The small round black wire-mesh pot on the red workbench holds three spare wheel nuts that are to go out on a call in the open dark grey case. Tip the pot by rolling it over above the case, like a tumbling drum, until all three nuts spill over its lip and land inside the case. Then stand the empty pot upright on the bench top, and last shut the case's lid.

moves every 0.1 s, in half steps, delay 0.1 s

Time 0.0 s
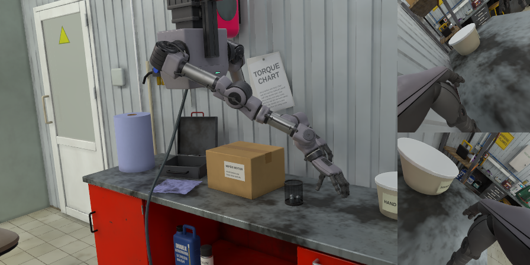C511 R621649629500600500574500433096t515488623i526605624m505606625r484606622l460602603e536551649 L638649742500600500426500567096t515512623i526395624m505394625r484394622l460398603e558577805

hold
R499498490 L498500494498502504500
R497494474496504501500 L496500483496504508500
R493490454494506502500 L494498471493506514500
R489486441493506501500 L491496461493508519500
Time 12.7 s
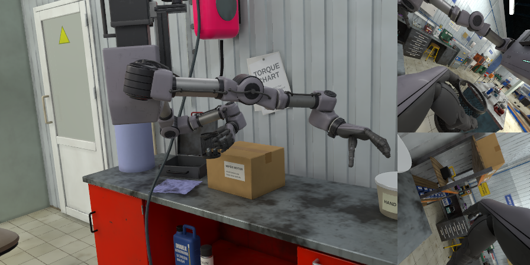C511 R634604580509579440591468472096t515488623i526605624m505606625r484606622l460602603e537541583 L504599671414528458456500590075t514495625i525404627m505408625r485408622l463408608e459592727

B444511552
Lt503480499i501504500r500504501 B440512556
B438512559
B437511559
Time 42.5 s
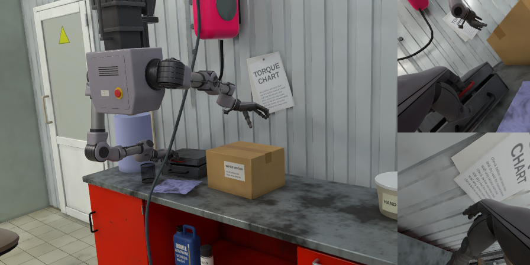C511 R575604796552579467581468550096t515488623i526605624m505606625r484606622l460602603e507541726 L457657799546581536436559450025t515473624i522432626m505434625r489460566l473463560e376612704

Lt499505500i499516495
Lt499506500i500498500m500492502
hold
Li500498500
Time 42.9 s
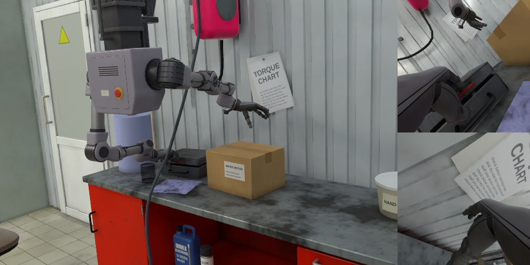C511 R575604796552579467581468550096t515488623i526605624m505606625r484606622l460602603e507541726 L457657799546581536436559450030t515477624i522431626m505433626r489460566l473463560e376612704

Li500498500
Li500498500
Li500498500
Li500498500m500496501
Li500498500m500495501
Lm500495501
Lm500494501
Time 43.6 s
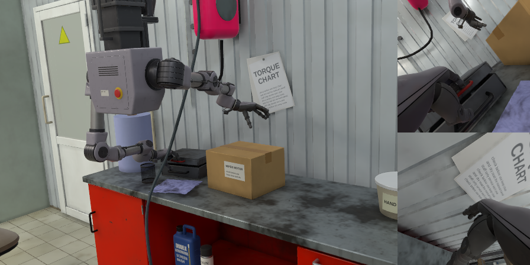C511 R575605796551579467581468550096t515488623i526605624m505606625r484606622l460602603e507541726 L456658798546581535435558450040t514479624i523422626m505427628r489460566l473463560e376612704

Li500501500
Li500502500
Li500503500
L501500502506498498500i500504500
L502502499512494495500m500496501
L502500499512494493500
L502496499512494493500i500502499
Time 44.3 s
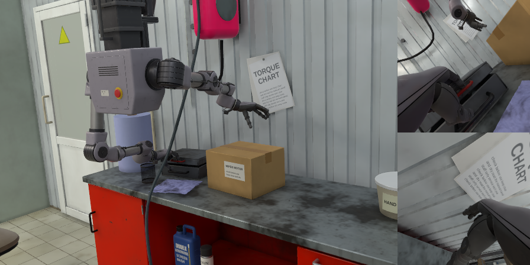C511 R575605796551579467581468550096t515488623i526605624m505606625r484606622l460602603e507541726 L456658798547578541438562452039t514479624i523423626m505426628r489460566l473463560e375611703

L498486501507496496500i500500499
L500476500i500499500m500498500
L500468500i500500499m500498500
L500464500497502503500i500501500m500498500
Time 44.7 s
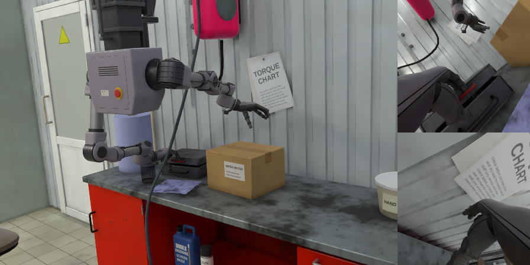C511 R575605796551579467581468550096t515488623i526605624m505606625r484606622l460602603e507541726 L456654798548575545441566453040t514479624i523423626m505424628r489460566l473463560e375611701

L500466500494504502500i500501500
L500472503494502502500
L498482501i500499500
hold
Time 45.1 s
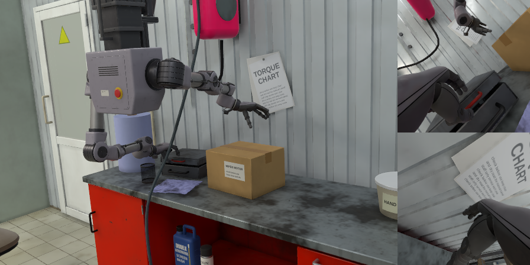C511 R575605796551579467581468550096t515488623i526605624m505606625r484606622l460602603e507541726 L456647798548577542439563452041t514479624i523425626m505422628r489460566l473463560e376611700

hold
hold
L505490506498502501500t501498500i500503500m500510497
L507480512t501495500i499506500m500511497
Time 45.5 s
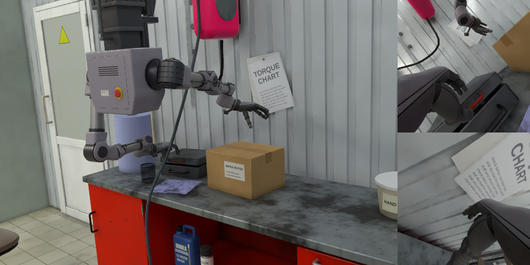C511 R575605796551579467581468550096t515488623i526605624m505606625r484606622l460602603e507541726 L457646798547578541439563452039t514479624i523424626m505424628r489460566l473463560e377611700

L514472522498502501500
L520472527t500496500i499506500
L528470536497502503500t500499500i500502500m500502500
L532474544494502502500t500495499i500504499m500504499r500500499l500500499
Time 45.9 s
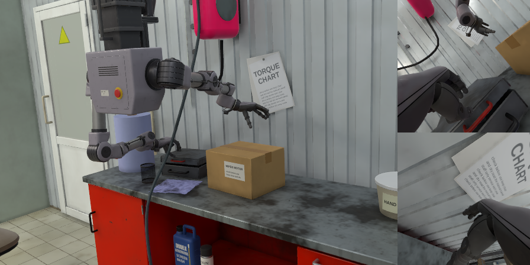C511 R575605796552579467581468550096t515488623i526605624m505606625r484606622l460602603e507541726 L461640804547579539437561452027t515474624i522431626m505433625r489460566l473463560e381612706

L530488545494502502500t500499500i500502500m500501500r500500501l500499500
L528504539497502503500t500497499i500503499m500501499r500500499
L523518530t500501500i500501500m500498500r500500501
L518526521498500501500
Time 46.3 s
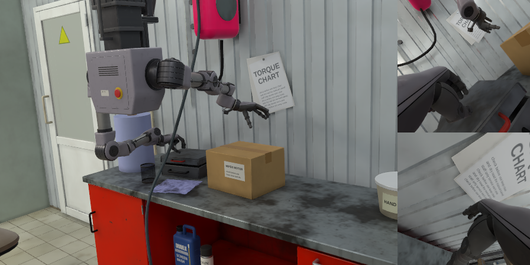C511 R575605796552579467581468550096t515488623i526605624m505606625r484606622l460602603e507541726 L467640812546581536436559451022t515471624i522434625m505435625r489460566l473462560e386613714

L509534511l500501500
L504538505
L500538500
L497542497
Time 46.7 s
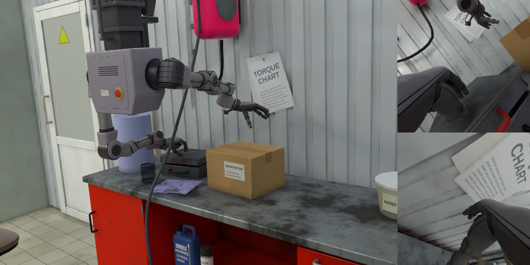C511 R575605796552579467581468550096t515488623i526605624m505606625r484606622l460602603e507541726 L468647815546581536436559451015t516463621i522434625m505434625r489460566l473463560e388613718

L498542494t499511503
L499542493t498516505
L500542494t498521506
L500540494t497526507
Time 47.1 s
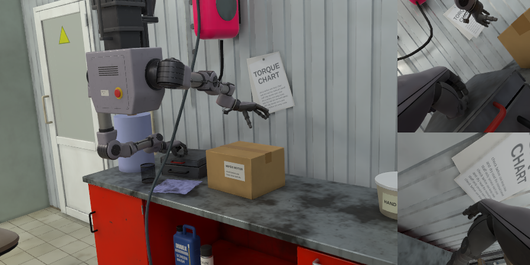C511 R575605796551579467581468550096t515488623i526605624m505606625r484606622l460602603e507541726 L468650815547581536436559451005t517454618i522434625m505434625r489460566l473463560e387613718

Lt496531508
L502530493497502503500t496535509
Lt495539509
Lt495542509
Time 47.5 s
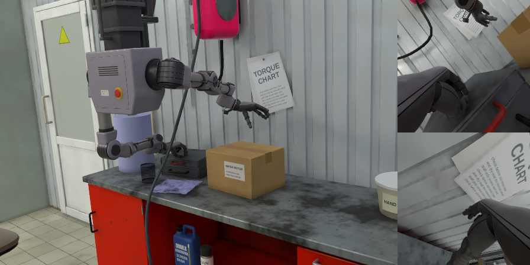C511 R575605796551579467581468550096t515488623i526605624m505606625r484606622l460602603e507541726 L468651815547581536436559451004t518453617i522434625m505434625r489460566l473463560e387613719

L501526492t494548507i500498500m500498500
L503492495t494554505i501494500m500494500
L500456494t495559502i501491500m500491500
L482440481t496555498i501490500m500490500
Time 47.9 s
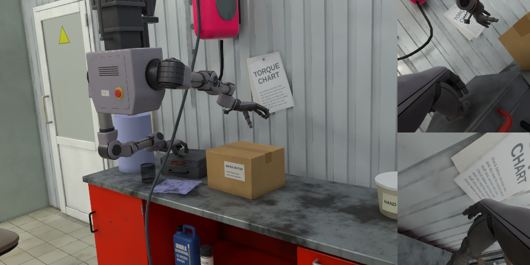C511 R575604796552579467581468550096t515488623i526605624m505606625r484606622l460602603e507541726 L469645815547581535436559451040t515483625i523428625m505428625r489460566l473463560e388613718

L464442470t499539493i501490500m500489500
L460440468t501516495i501489500m500489500
L467444476t501489502i501489500m500489500
L475458482t501484505i501489500m500489500
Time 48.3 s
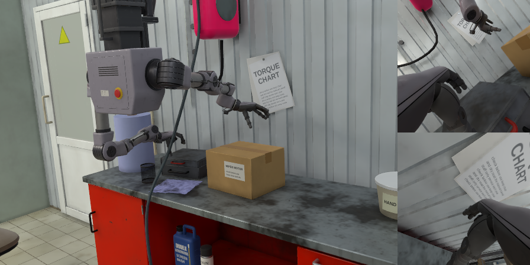C511 R575605796551579467581468550096t515488623i526605624m505606625r484606622l460602603e507541726 L462634810546582535435558450088t514519619i524417625m505416625r489460566l473463560e383613713

L484472487t501487504i501489500m500489500
L491484492t501498502i501489500m500489500
L496492495t500505500i501489500m500489500
L499496498t500508499m500490500
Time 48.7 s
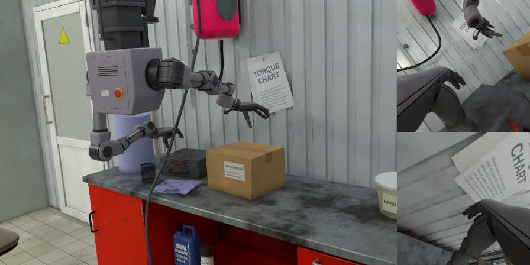C511 R575604796551579467581468550096t515488623i526605624m505606625r484606622l460602603e507541726 L459628807546582535435558451092t515507624i525399625m505400625r489460566l473463560e379613711

Li501495499
hold
hold
hold
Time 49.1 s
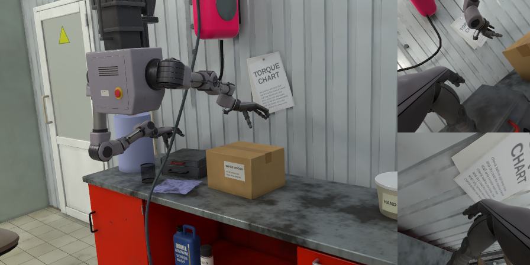C511 R575605796551579467581468550096t515488623i526605624m505606625r484606622l460602603e507541726 L459628807546582535435558451096t515512623i526395625m505394625r489460566l473463560e379613711

hold
hold
hold
hold
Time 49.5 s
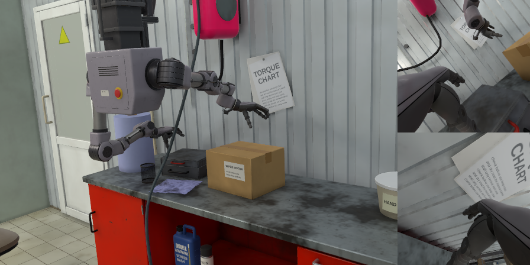C511 R575605796551579467581468550096t515488623i526605624m505606625r484606622l460602603e507541726 L459628807546582535435558451096t515512623i526395625m505394625r489460566l473463560e379613711

hold
hold
hold
hold
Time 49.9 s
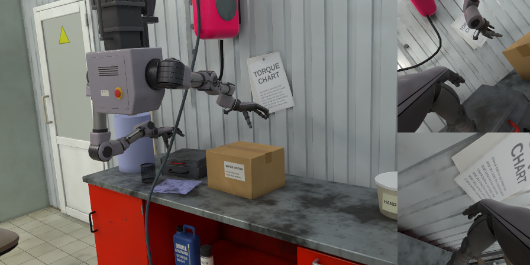C511 R575605796551579467581468550096t515488623i526605624m505606625r484606622l460602603e507541726 L459628807546582535435558451096t515512623i526395625m505394625r489460566l473463560e379613711

done
